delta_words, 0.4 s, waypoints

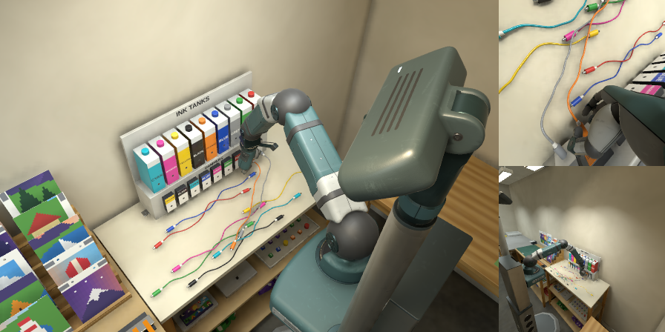R 24 1145 1077, 30 71 64, -55 67 -49, 15, tips 17 26 107, 17 68 107, 7 44 73. Base. Camera 1197, 0 74 68, 100 -1 0

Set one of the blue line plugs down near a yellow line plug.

R left 16 up 31 near 33 tipaway 5 cw 9 tipleft 6 close 1t500500499i499500500m500500500 B500500500
